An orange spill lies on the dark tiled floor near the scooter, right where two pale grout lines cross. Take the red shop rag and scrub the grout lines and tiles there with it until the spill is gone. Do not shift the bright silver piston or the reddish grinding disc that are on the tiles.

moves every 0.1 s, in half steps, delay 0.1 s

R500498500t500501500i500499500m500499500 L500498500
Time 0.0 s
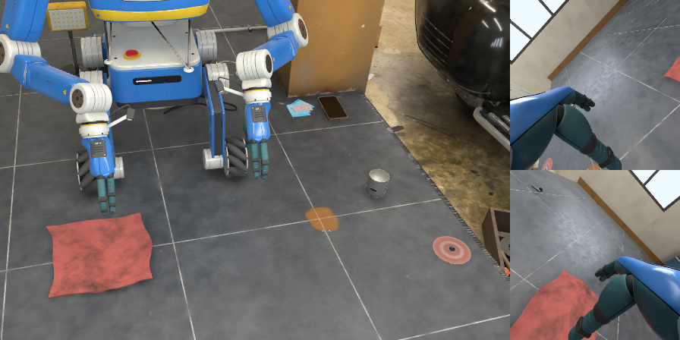C539 R426719494500600500523500403096t515488623i521606624m504606625e356674570 L511705515500600500476500597096t515512623i521394624m504394625e531671616

R497502496500496500500t500512501i500488501m500488500
R492508489500488500500t500511501i500487501
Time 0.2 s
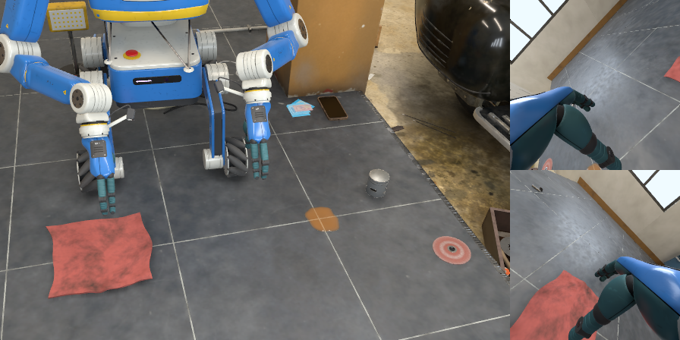C539 R426719493500600500524500403096t515489623i521604625m504606625e356674570 L511705515500600500476500597096t515512623i521394624m504394625e531671616

R484520483500478500500t500513501i500488501m500488500
R481532479500468500500t500506500i500495500m500495500
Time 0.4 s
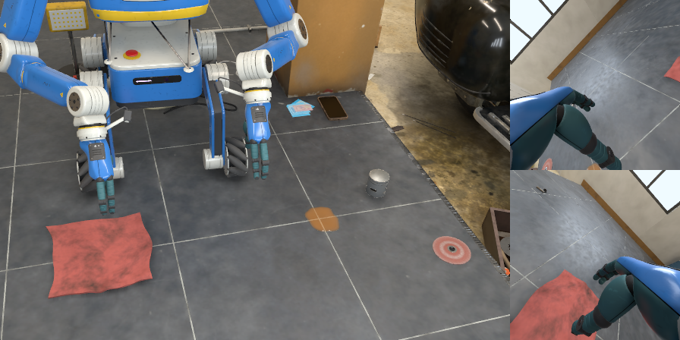C539 R425720492500600500529500404081t515498624i521593625m504596625e355673569 L511705515500600500476500597096t515512623i521394624m504394625e531671616

R481542479500464500500t500505500i500497500m500495500
R483544480498462499500t500505500i500497500m500498500
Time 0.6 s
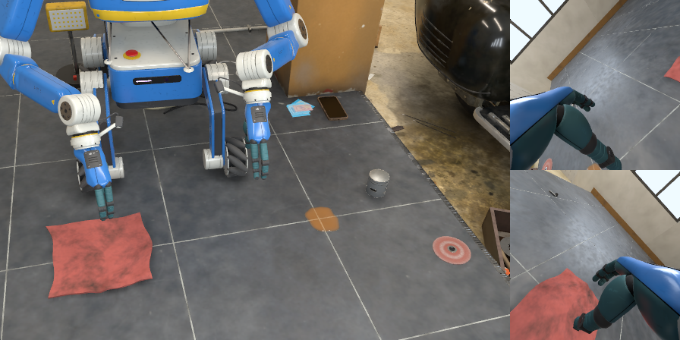C539 R423724490499600500541501409073t515503624i521590626m504592625e351671567 L511705515500600500476500597096t515512623i521394624m504394625e531671616

R486546484499462497500t500515500i500491500m500495500
R488548487501462498500t500499500i500500499m500499500
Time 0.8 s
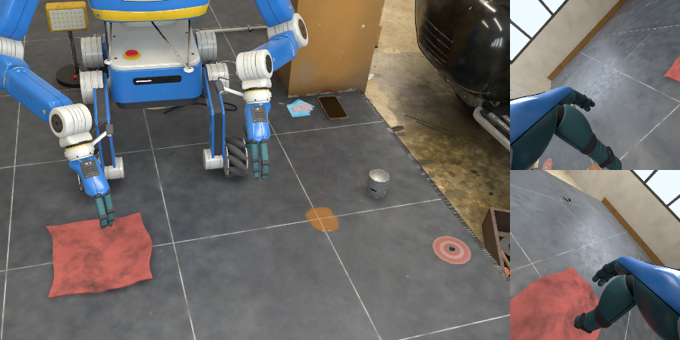C539 R422730488499600500553500415069t515506624i521589626m504590625e348668563 L511705515500600500476500597096t515512623i521394624m504394625e531671616

R490550488500462500500t500496500i500502500
R491550491500462500500i500505500
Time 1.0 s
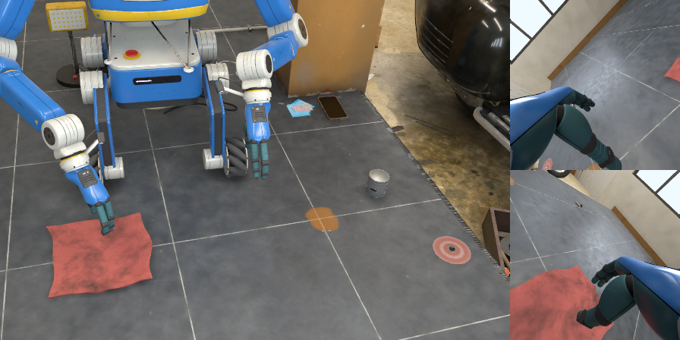C539 R421735487500600500564500423063t515509625i521586625m504589625e346665559 L511705515500600500476500597096t515512623i521394624m504394625e531671616

R494550495501464498500
R494550495501462498500
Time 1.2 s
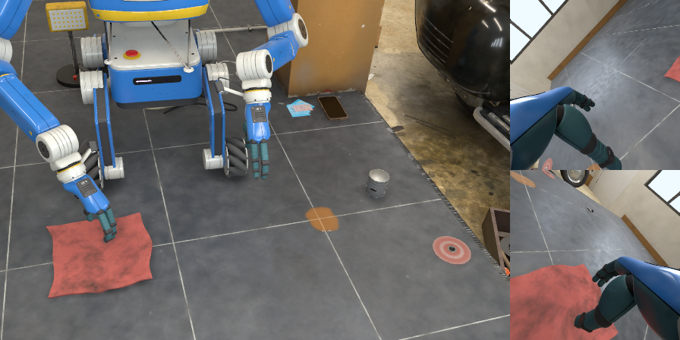C539 R420741486500600500574500433069t515505625i521589626m504589625e345662554 L511705515500600500476500597096t515512623i521394624m504394625e531671616

R496550496500462500500
R496550496500462500500
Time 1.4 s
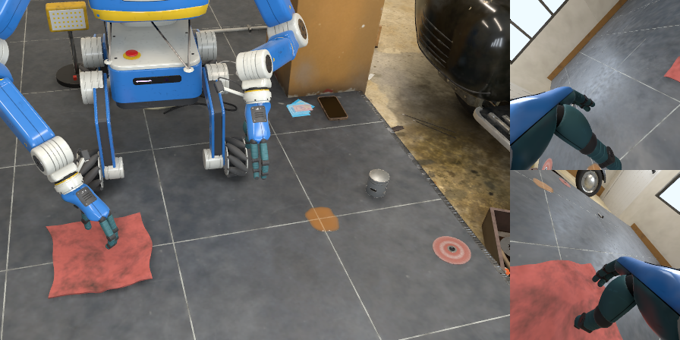C539 R419746485500600500583500444070t515504625i521589626m504589625e346659548 L511705515500600500476500597096t515512623i521394624m504394625e531671616

R497546496500462500500
R497538496500462500500
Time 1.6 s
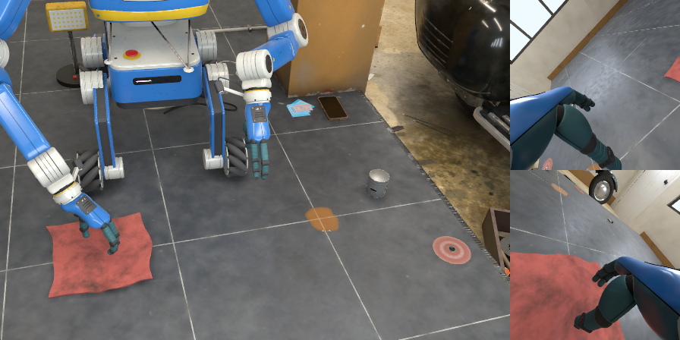C539 R419752485500600500590501455070t515504625i521589626m504589625e349656543 L511705515500600500476500597096t515512623i521394624m504394625e531671616

R501528498500468500500
R502520501501474498500
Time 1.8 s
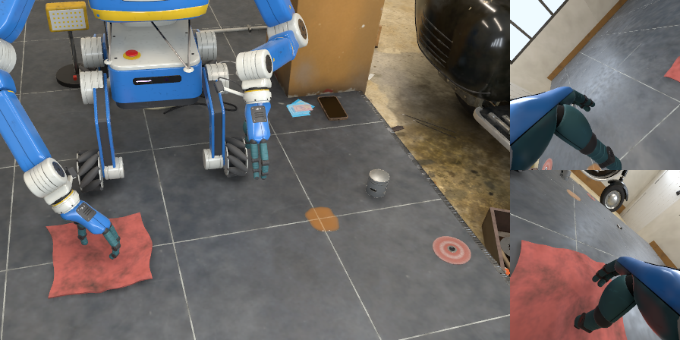C539 R418756484499600500595501467070t515504625i521589626m504589625e354657541 L511705515500600500476500597096t515512623i521394624m504394625e531671616

R502510501498484499500
R500504500498492499500
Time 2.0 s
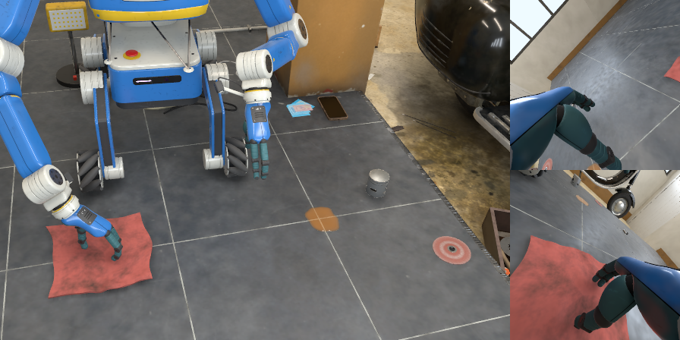C539 R419758484500600501597500475070t515504625i521589626m504589625e358659540 L511705515500600500476500597096t515512623i521394624m504394625e531671616

R500500500500498500500
hold
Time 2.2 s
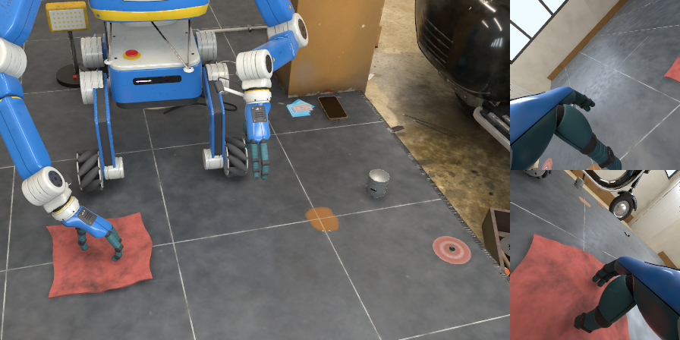C539 R419759484500600500597500477070t515504625i521589626m504589625e359660541 L511705515500600500476500597096t515512623i521394624m504394625e531671616

hold
R500500500
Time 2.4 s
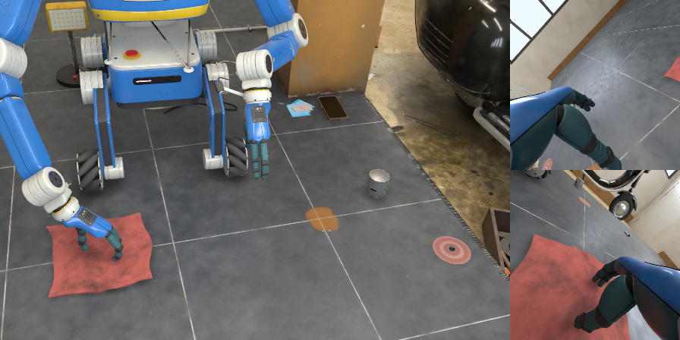C539 R419759484500600500597500477070t515504625i521589626m504589625e359660540 L511705515500600500476500597096t515512623i521394624m504394625e531671616

R500504500
R499508502
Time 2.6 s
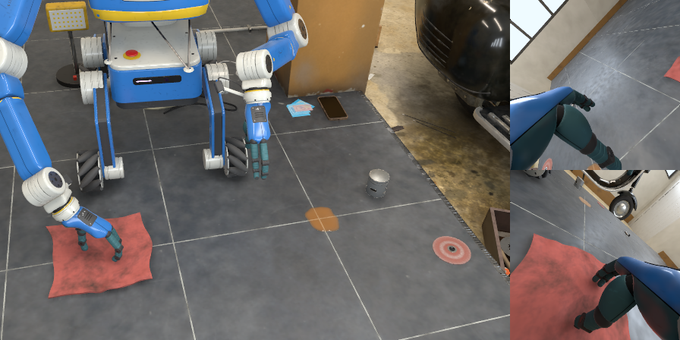C539 R419759484500600500597500477070t515504625i521589626m504589625e359660541 L511705515500600500476500597096t515512623i521394624m504394625e531671616

R499508502
R500508500
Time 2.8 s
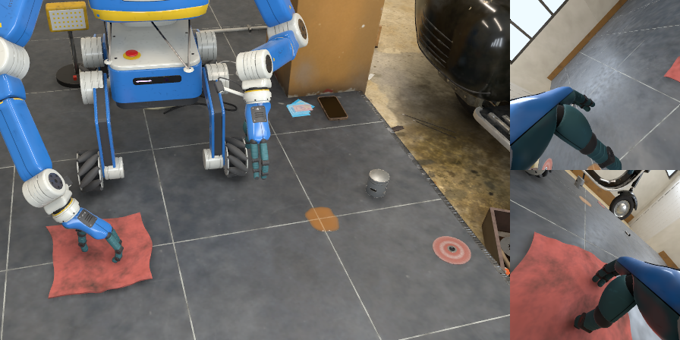C539 R419760484500600500597500477070t515504625i521589626m504589625e360661541 L511705515500600500476500597096t515512623i521394624m504394625e531671616

R500510500
R499496502
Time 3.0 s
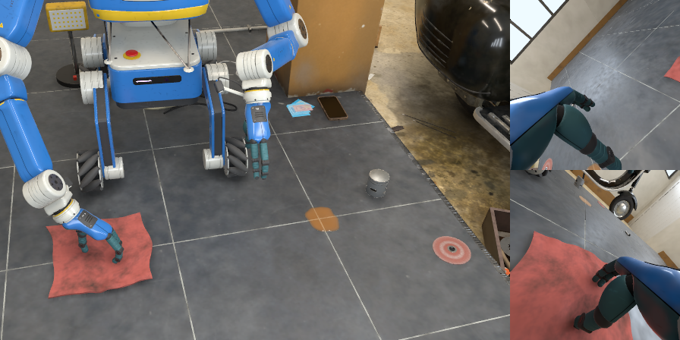C539 R419760484500600500597500477071t516503624i521589625m504589625e361661541 L511705515500600500476500597096t515512623i521394624m504394625e531671616

hold
Rt499501500
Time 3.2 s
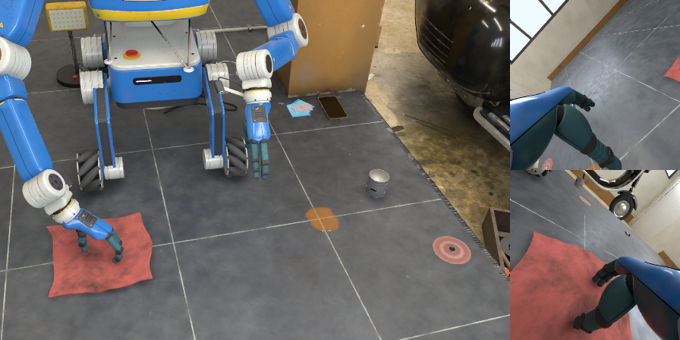C539 R419760484500600500597500477071t515504624i521589625m504589625e361661541 L511705515500600500476500597096t515512623i521394624m504394625e531671616

hold
Rt500501500
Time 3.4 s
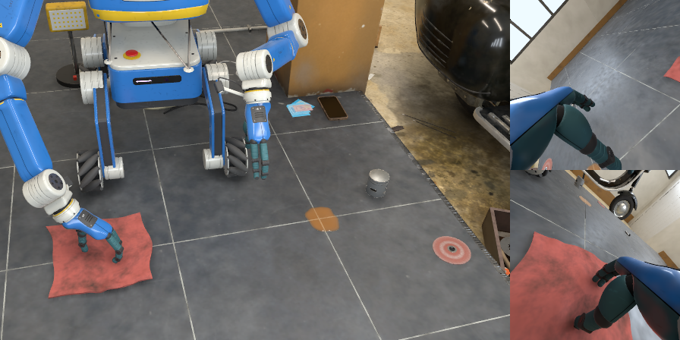C539 R419760484500600500597500477070t515504624i521589625m504589625e361661541 L511705515500600500476500597096t515512623i521394624m504394625e531671616

hold
Rt500505500i500496500m500495500
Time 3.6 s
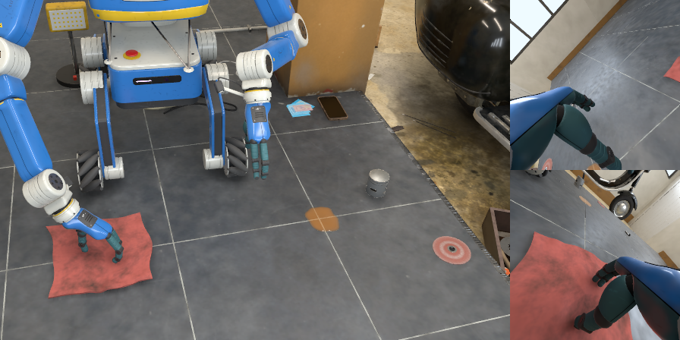C539 R419760484500600500597500477070t515504624i521589625m504589625e361661541 L511705515500600500476500597096t515512623i521394624m504394625e531671616

R500500500
Rt500505500i500495500m500495500
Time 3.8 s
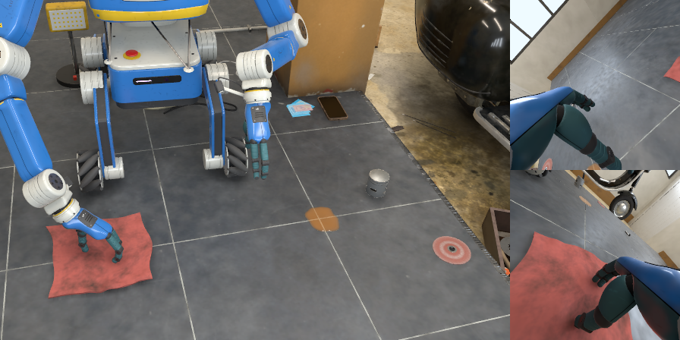C539 R419760484500600500597500477067t515506624i521588625m504587625e361661541 L511705515500600500476500597096t515512623i521394624m504394625e531671616

Rt500505500i500495500m500495500
R499500502i500495500m500495500
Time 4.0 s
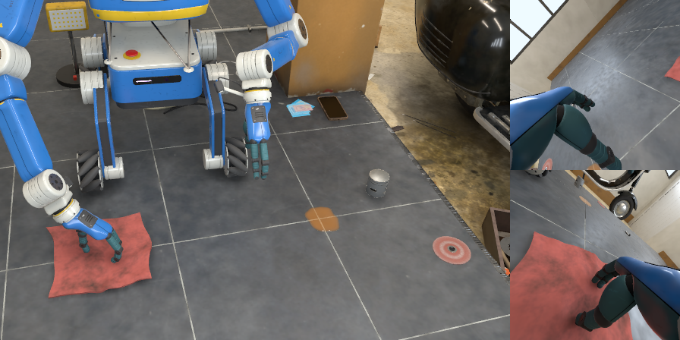C539 R419760484500600500597500477062t515508624i521585625m504585625e361661541 L511705515500600500476500597096t515512623i521394624m504394625e531671616

Rt500504500i500495500m500495500
Rt500504500i500495500m500495500
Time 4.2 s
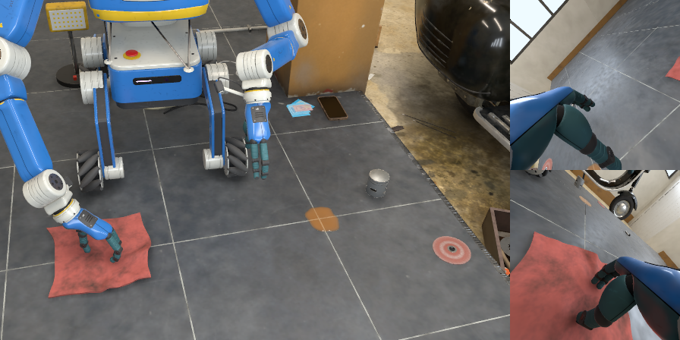C539 R419760484500600500597500477057t515510624i521582625m504582625e361661541 L511705515500600500476500597096t515512623i521394624m504394625e531671616

Rt500504500i500495500m500495500
Rt500504500i500495500m500495500
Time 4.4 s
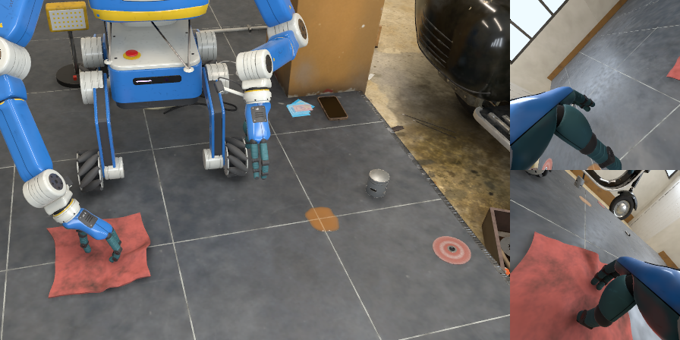C539 R419760484500600500597500477053t515512624i521580625m504579625e361661541 L511705515500600500476500597096t515512623i521394624m504394625e531671616

Rt500504500i500495500m500495500
Rt500504500i500495500m500495500
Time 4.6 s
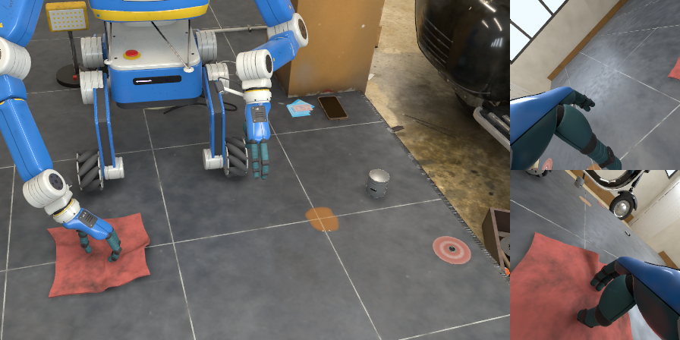C539 R419760484500600500597500477048t515513624i521577625m504576625e361661541 L511705515500600500476500597096t515512623i521394624m504394625e531671616

R498502499t500505500i500495500m500495500
Rt500505500i500495500m500495500
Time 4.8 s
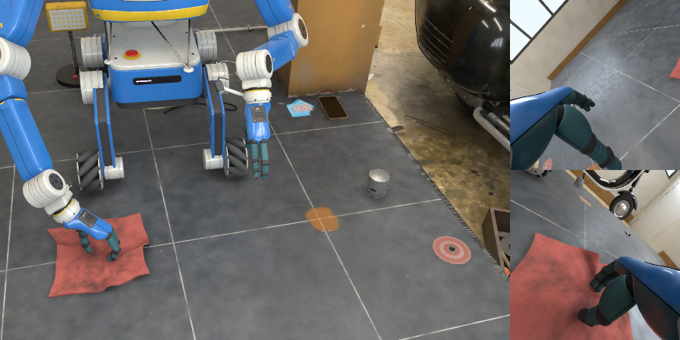C539 R419760484500600500597500477044t515515624i521574625m504573625e361661541 L511705515500600500476500597096t515512623i521394624m504394625e531671616

R499500502t500505500i500495500m500495500
Rt500505500i500495500m500495500
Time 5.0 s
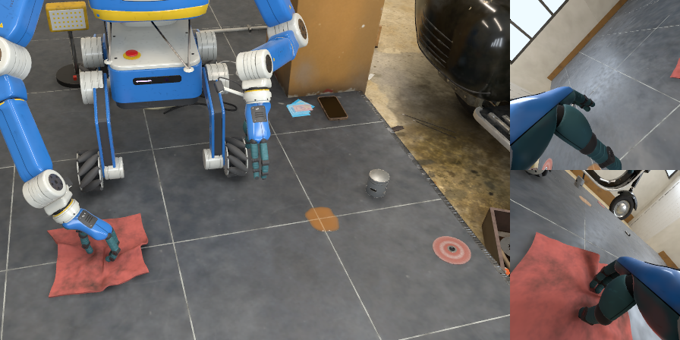C539 R419760484500600500597500477038t515517624i521571626m504570625e361661541 L511705515500600500476500597096t515512623i521394624m504394625e531671616

Rt500505500i500494500m500495500
Rt500505500i500494500m500495500
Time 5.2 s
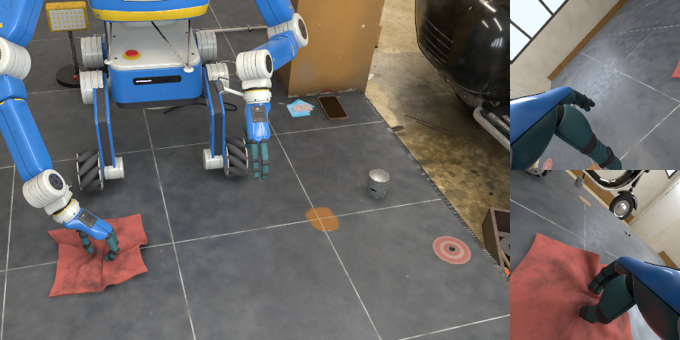C539 R419760484500600500597500477033t515520625i521568626m504567625e361661541 L511705515500600500476500597096t515512623i521394624m504394625e531671616

Rt500505500i500494500m500495500
Rt500506500i500494500m500495500
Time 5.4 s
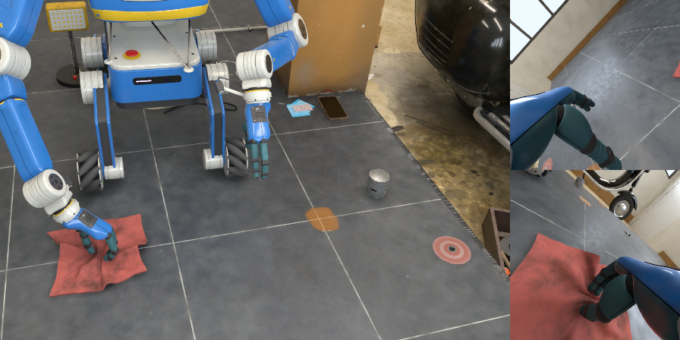C539 R419760484500600500597500477028t515522625i521565626m504564625e361661541 L511705515500600500476500597096t515512623i521394624m504394625e531671616

Rt500506500i500494500m500495500
Rt500506500i500494500m500495500
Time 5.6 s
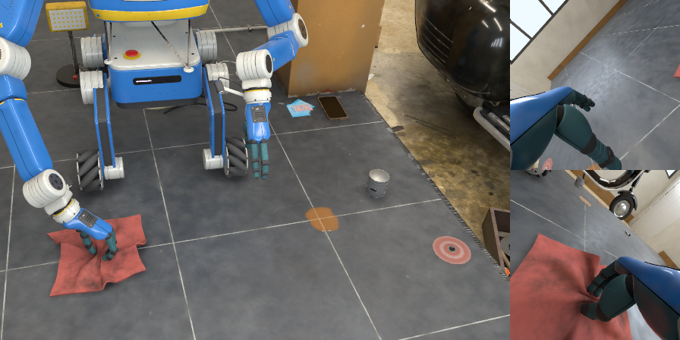C539 R419760484500600500597500477022t515525625i521561626m504561625e361661541 L511705515500600500476500597096t515512623i521394624m504394625e531671616

Rt500506500i500494500m500495500
Rt500506500i500493500m500495500
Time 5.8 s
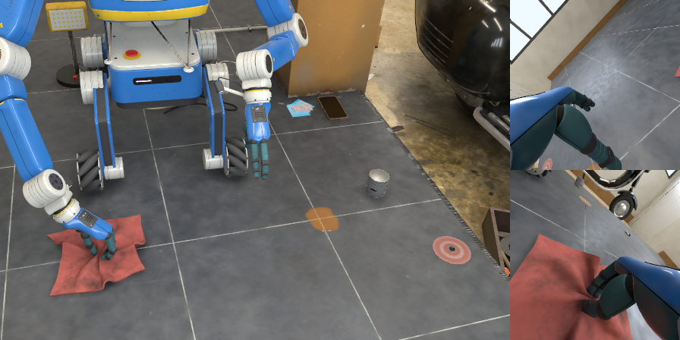C539 R419760484500600500597500477015t515528625i521558626m504558625e361661541 L511705515500600500476500597096t515512623i521394624m504394625e531671616

Rt500507499i500493499m500495500
Rt500507500i500492499m500495500
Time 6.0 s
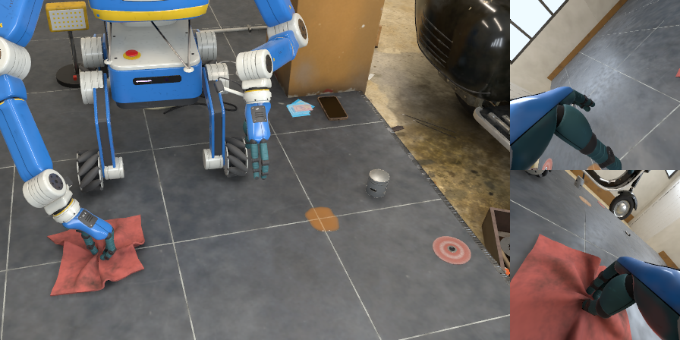C539 R419760484500600500597500477010t515531625i521555626m504556625e361661541 L511705515500600500476500597096t515512623i521394624m504394625e531671616

R499500502t500507499i500493498m500495500
Rt500502500m500495500
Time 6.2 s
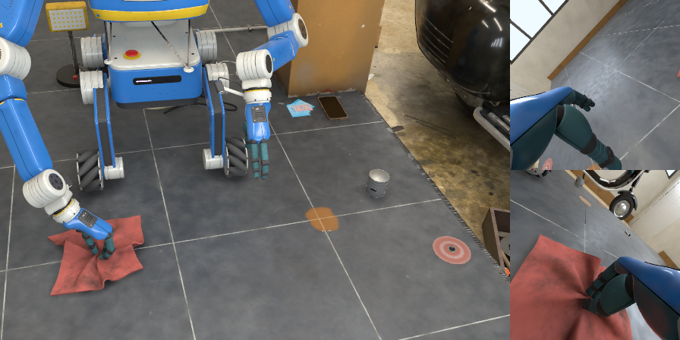C539 R419760484500600500597500477006t515532625i521552626m504553626e361661541 L511705515500600500476500597096t515512623i521394624m504394625e531671616

Rt500502499i500498499m500494499
Rt501517495i499490496m500496497
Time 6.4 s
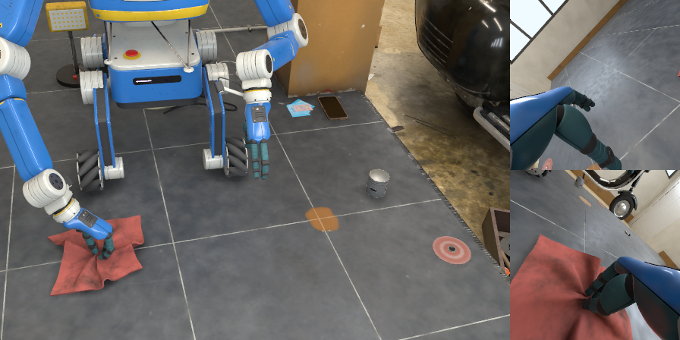C539 R419760484500600500597500477005t515531626i522551626m504551626e361661541 L511705515500600500476500597096t515512623i521394624m504394625e531671616

Rt503531488i498482492m501492495
Rt505542480i497474487m501488493
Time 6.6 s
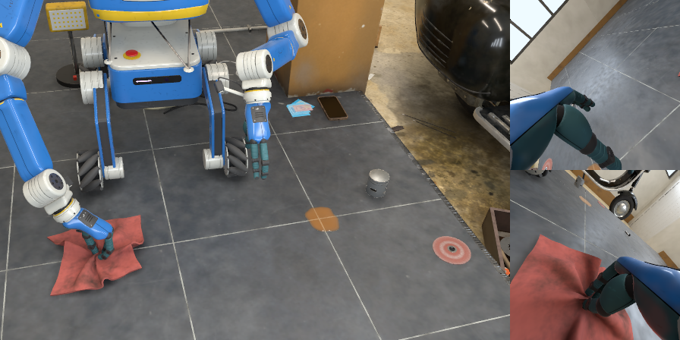C539 R419760484500600500597500477003t515532625i522551626m504551625e361661541 L511705515500600500476500597096t515512623i521394624m504394625e531671616

Rm501488493
Ri498475486
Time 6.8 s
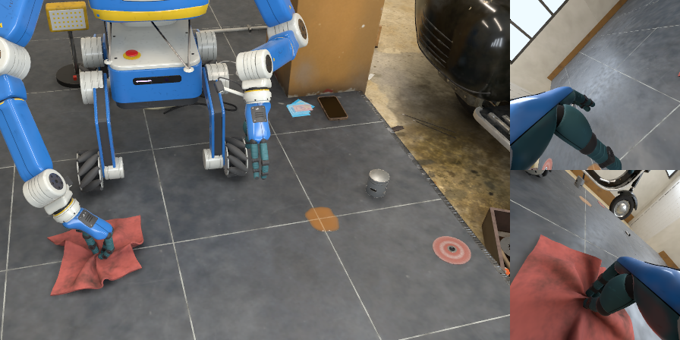C539 R419760484500600500597500477002t515534625i520550626m505551625e361661541 L511705515500600500476500597096t515512623i521394624m504394625e531671616

Rt505540480i497474486m500487493
Rt505541480
